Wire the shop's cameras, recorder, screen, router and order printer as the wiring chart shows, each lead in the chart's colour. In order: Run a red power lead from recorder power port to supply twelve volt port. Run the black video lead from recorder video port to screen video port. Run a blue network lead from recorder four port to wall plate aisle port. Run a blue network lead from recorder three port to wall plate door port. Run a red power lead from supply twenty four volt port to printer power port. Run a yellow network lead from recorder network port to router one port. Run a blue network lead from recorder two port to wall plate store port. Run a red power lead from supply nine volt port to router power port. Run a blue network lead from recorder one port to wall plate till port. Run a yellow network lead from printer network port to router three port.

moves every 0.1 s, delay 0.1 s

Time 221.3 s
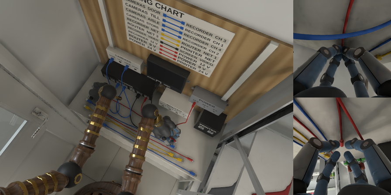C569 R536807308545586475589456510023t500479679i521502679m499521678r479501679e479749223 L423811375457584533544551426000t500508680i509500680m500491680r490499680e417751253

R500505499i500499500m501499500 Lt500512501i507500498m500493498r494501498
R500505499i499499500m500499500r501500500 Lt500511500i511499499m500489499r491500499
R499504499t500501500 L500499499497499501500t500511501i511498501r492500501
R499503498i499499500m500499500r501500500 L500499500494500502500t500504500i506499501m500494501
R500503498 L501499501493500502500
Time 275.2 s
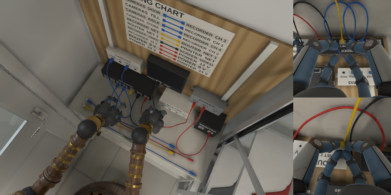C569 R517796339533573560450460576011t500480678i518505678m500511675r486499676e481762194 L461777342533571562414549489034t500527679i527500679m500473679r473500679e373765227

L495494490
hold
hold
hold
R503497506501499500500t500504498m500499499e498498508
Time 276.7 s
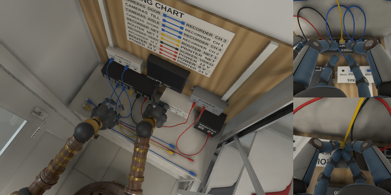C569 R521795346532573561448459575011t500480678i518504678m501510675r487500675e482759201 L459775339532572562413549488034t500527679i527500679m500473679r473500679e370765227

Rt500508496i489496494m499495497r505500497
Rt500509496i488496494m499494497r507501497
Rt500512494i483495491m499490494r511501494
Rt500518489i473495482m499481486r520502486
Rt500521487i469494479m499477483r523502484
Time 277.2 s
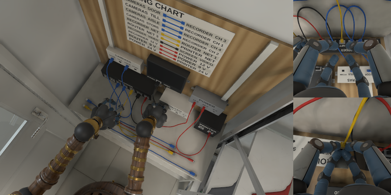C569 R521794346532573561448459575006t500482677i517506677m501508674r490498674e482759201 L459775339532572562413549488034t500527679i527500679m500473679r473500679e370765227

R501500501
Rr518504486
R502500501
R502500502
hold
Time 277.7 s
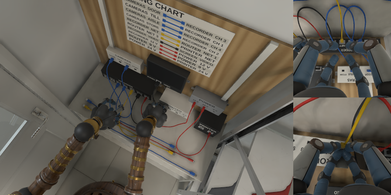C569 R521794347531573561448459575006t500483677i516506677m501508674r494496671e482759202 L459775339532572562414549488034t500527679i527500679m500473679r473500679e370765227

hold
R503501503
R503501504
R503502504
R504502505
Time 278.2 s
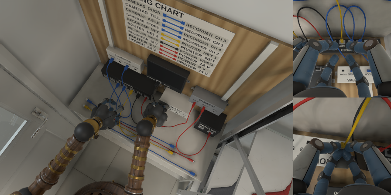C569 R521794347531573561448459575005t500483677i516506677m501508674r494496671e482759203 L459775339532572562414549488034t500527679i527500679m500473679r473500679e370765227

R504503505
R505503506
R505504507 L501500500
R505504508
hold
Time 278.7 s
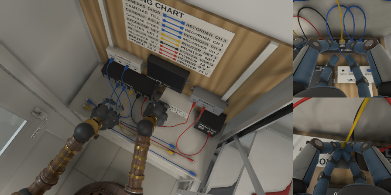C569 R522795348531573561448459575005t500483677i516506677m502508673r494496671e482758204 L459775338532572562414549488034t500527679i527500679m500473679r473500679e370765227

R505504507
hold
hold
R502503502
R501503500i470496480r517504488
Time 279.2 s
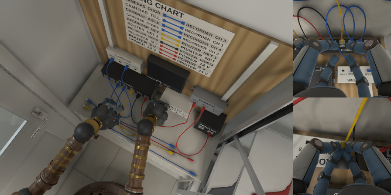C569 R522795349532572561448459575006t500483677i516506677m502508674r494496671e482758204 L459775339532572562414549488034t500527679i527500679m500473679r473500679e370765227

R500503500t500514492i479496486m498486490r509504494
R500503500t500502498i495496496m498502499r494504502
Rt500494501i507496501m499515504r483504507
Rt500493502i508496502m499515505r481504508
Rt500493503i509495503m499512505r478504509
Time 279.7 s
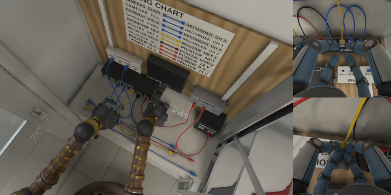C569 R522795348532572561448459575016t500479677i519506677m501514675r491497672e482759203 L459775339532572562413549488034t500527679i527500679m500473679r473500679e370765227

R502499501t500495501i508494502m499512504r476504508 L499500499
R499494495500502502500i504496500m498513504r474505508 L497500501500497500500
R495488487501504504500i501499500m498513504r473505509 L493501502500493500500
R490485477502504504500r477505507 L489501503500489500500
R486484468502504504500m500499500r486503504 L486501503500486500500
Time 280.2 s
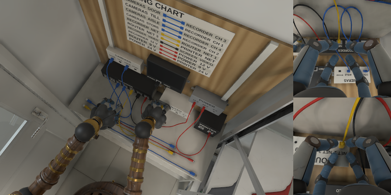C569 R520793344532572561453456577038t500473679i527500679m499530680r466501681e481760200 L457776340528572563415549482034t500527679i527500679m500473679r473500679e370765227

R482484460501503503500m501496499r505499499 L484502504500484500500
R480484455501503502500r513498497 L482502505500483500500
R480485453501504501500r513498496 L482502506500483500500
R482486454501506501500 L482503506500482500500
R487488458501510501500 L482503506501482500500
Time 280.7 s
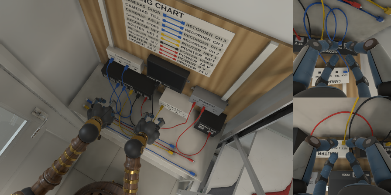C569 R510784321533572561460452578036t500473679i527500679m500528679r471501679e480764181 L447777343507572569425549456034t500527679i527500679m500473679r473500679e372765227

R492491463501514501500r502499500 L482503506501482501500
R499495474500517501500 L482503507500482501500
R504498485500518500500 L483502507500482500500
R507500492500518500500 L482504507500482500500
R509501494499518500500 L482504508500482500500
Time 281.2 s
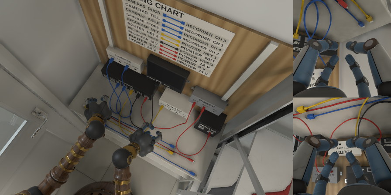C569 R509781306548571551484450585035t500473679i527500679m500527679r473500679e479765172 L436779347484572568444550434034t500527679i527500679m500473679r473500679e380765228

R509501495499518500500 L482506508500482500500
R508501494500518500500 L483509509500483501500
R508500494500518500500 L484512510500483501500e528495505
R509501494499518500500 L484515512500482500500
R510501495499518500500 L486519513500482500500
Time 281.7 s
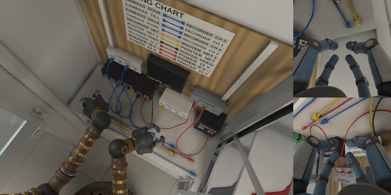C569 R515781303562572532514450585035t500473679i527500679m500527679r473500679e478764181 L425785353462572558469549419034t500527679i527500679m500473679r473500679e391764231

R510501495500518500500 L486521515500483500500
R509501496500518500500 L488521514500484500500
R509502496499518500500 L489520512500486500500
R510505496499517500500 L491517510500489500500
R511508496500517500500 L493512508501491500500
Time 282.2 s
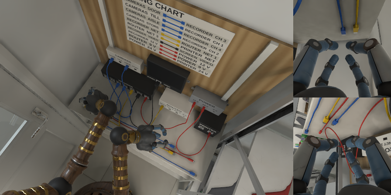C569 R521783300569572508542451576035t500473679i527500679m500527679r473500679e477762193 L418797360446572543495549413034t500527679i527500679m500473679r473500679e406759237

R512510497500518500500 L496506503501495500500
R512513499500518500500 L499501500
R512516499500517500500
R513518500500517500500
R512518500500516500500e499489526
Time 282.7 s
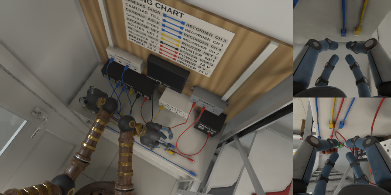C569 R528791299568571485565450557035t500473679i527500679m500527679r473500679e477758205 L416799362443572540501550413034t500527679i527500679m500473679r473500679e410757240

R511516500500514501500
R508514500500511501500
R507510500501508500500
R504505499501504500500
hold
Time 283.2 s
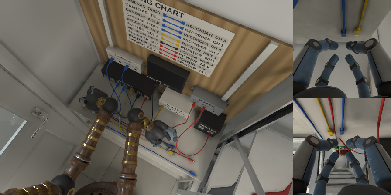C569 R533799299563571469576450541035t500473679i527500679m500527679r473500679e477753216 L416799362443572540501550413034t500527679i527500679m500473679r473500679e409757240

hold
R505506496500501501500
R511513493500502501500
R512514492501502501500
R510512493501502501500
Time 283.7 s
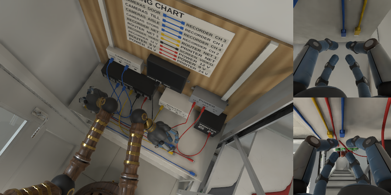C569 R536803298562572468578451540035t500473679i527500679m500527679r473500679e478753216 L416799362443572540501550413034t500527679i527500679m500473679r473500679e409757240

R505511496
R502509498
R501506500
R502504502
R503501505500500500500
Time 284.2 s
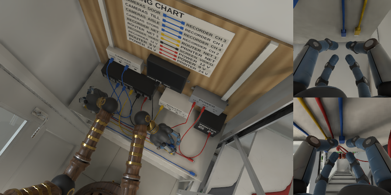C569 R539808297561572467578451538035t500473679i527500679m500527679r473500679e479753216 L416799362443572540501550413034t500527679i527500679m500473679r473500679e409757240

R503499505
R501493502
R498488498
R494485499500499500500
R491484501500498500500
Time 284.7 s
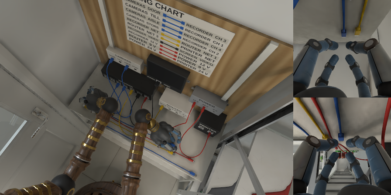C569 R539805298561573468579451538035t500473679i527500679m500527679r473500679e480752218 L416799362443572540501550413034t500527679i527500679m500473679r473500679e409757240

R489484504500497500500
R489486504500497500500
R493491503
R497497500
hold
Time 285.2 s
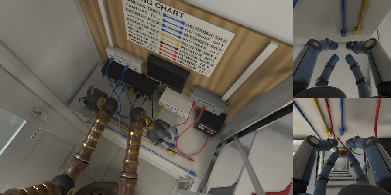C569 R534799301562573470577451542035t500473679i527500679m500527679r473500679e478752217 L416799362443572540501550413034t500527679i527500679m500473679r473500679e409757240

hold
hold
hold
R505506496500501499500 L495506500500499500500
R510513494500502499500 L491514502499498500500
R511519494 L491518503
